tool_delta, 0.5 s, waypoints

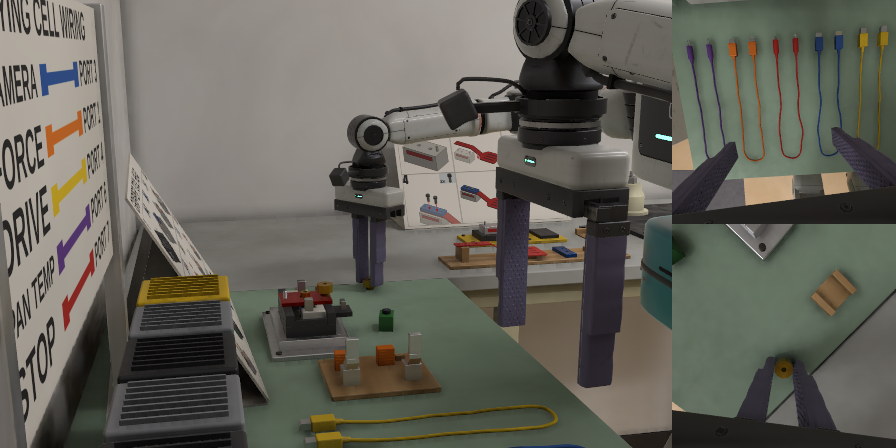R 54 398 1361, 0 100 0, -69 0 73, 25. L 176 239 627, 0 100 0, -24 0 97, 128. Base. Camera 420, 0 21 98, 100 2 0

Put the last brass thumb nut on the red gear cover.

R504498482500500486487 B500500500
